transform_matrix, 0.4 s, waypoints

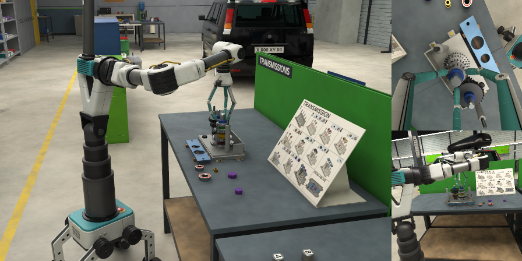R 345 -558 165, 0 0 -100, 1 100 0, 48, tips 0 -30 200, 26 15 200, -26 15 200. Base. Camera -876 -1723 665, 64 70 -32, 74 -67 0
matrix: -1.000 0.005 0.002 0.345 0.005 1.000 0.000 -0.558 -0.002 0.000 -1.000 0.165; gripper: 0.048; thumb: 0.000 -0.030 0.200; index: 0.026 0.015 0.200; middle: -0.026 0.015 0.200
base: 0.000 0.000 0.000

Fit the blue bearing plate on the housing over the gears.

matrix: -0.921 -0.389 0.003 0.302 -0.389 0.921 0.001 -0.533 -0.003 0.000 -1.000 0.204; gripper: 0.091; thumb: 0.000 -0.053 0.200; index: 0.046 0.026 0.200; middle: -0.046 0.026 0.200
